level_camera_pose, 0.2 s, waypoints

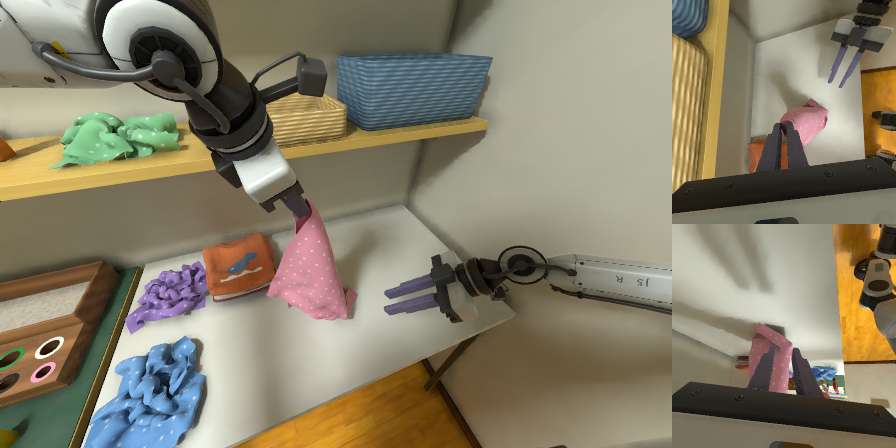R 128 471 281, -71 69 14, -19 1 -98, 30. L -63 223 313, 19 87 47, 47 34 -81, 10. Base. Head -12 40. Camera 1377, 0 64 77, 100 0 0
R532618320429569514481501402030 L484556328519587547547534419010 B500500500 E500500

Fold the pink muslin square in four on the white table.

R532618320426565519475500403030 L488546331515586549546538420005
